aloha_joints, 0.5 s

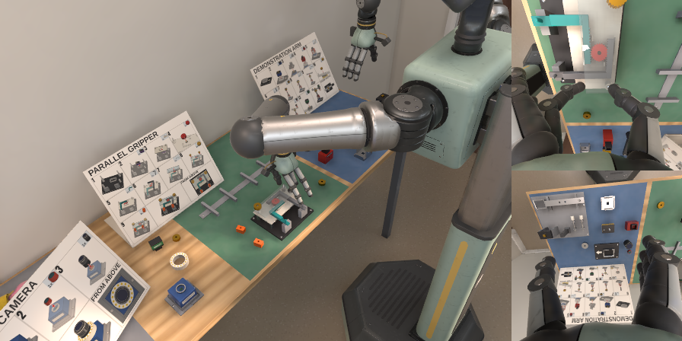R joints 138 37 -123 122 -69 31 79, 446 -187 343, 0 0 -100, 0 100 0, 126, tips 0 -75 145, 23 74 147, 0 74 147, -23 74 147. L joints 94 52 -114 117 -71 -7 -31, 436 261 100, 0 1 -100, 100 -9 0, 35, tips 0 27 144, 23 -99 132, 0 -25 146, -23 -98 133. Torso joints 771. Base. Camera -267 995 1098, 56 -49 -67, -71 -69 -9
[1.639, 0.903, -1.987, 2.046, -1.234, -0.130, -0.543, 0.27, 0.000, 0.027, 0.144, 0.023, -0.099, 0.132, 0.000, -0.025, 0.146, -0.023, -0.098, 0.133, 2.411, 0.647, -2.147, 2.126, -1.211, 0.536, 1.384, 1.00, 0.000, -0.075, 0.145, 0.023, 0.074, 0.147, 0.000, 0.074, 0.147, -0.023, 0.074, 0.147, 0.771, 0.000, 0.000, 0.000]

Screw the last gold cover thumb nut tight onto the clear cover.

[1.588, 0.686, -1.959, 2.076, -1.240, -0.167, 0.539, 0.28, 0.000, 0.027, 0.144, 0.023, -0.102, 0.129, 0.000, -0.025, 0.146, -0.023, -0.104, 0.128, 2.418, 0.647, -2.147, 2.123, -1.214, 0.544, 1.381, 1.00, 0.000, -0.075, 0.145, 0.023, 0.074, 0.147, 0.000, 0.074, 0.147, -0.023, 0.074, 0.147, 0.768, 0.000, 0.000, 0.000]
